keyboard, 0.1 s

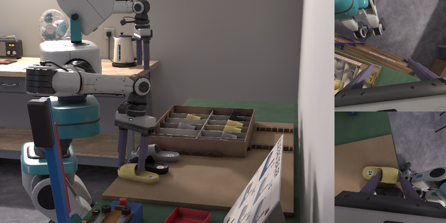R -122 571 1502, -12 99 -6, -82 -6 58, 68. L -116 376 2270, 0 100 0, -28 0 96, 128. Base. Camera 626, 0 26 97, 100 1 0

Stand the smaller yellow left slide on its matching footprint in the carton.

R> x18
